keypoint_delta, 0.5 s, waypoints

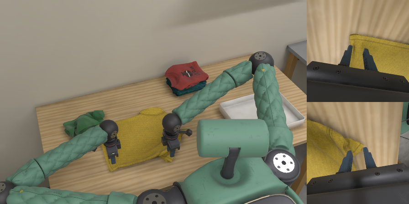R 76 1325 1052, 0 100 0, 32 0 -95, 30. L -206 1325 1012, 0 100 0, -29 0 96, 30. Base. Camera 1389, 0 68 73, 100 1 0

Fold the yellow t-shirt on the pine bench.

R495545498498501498502501499 L503546488498499499504499501 B500500500
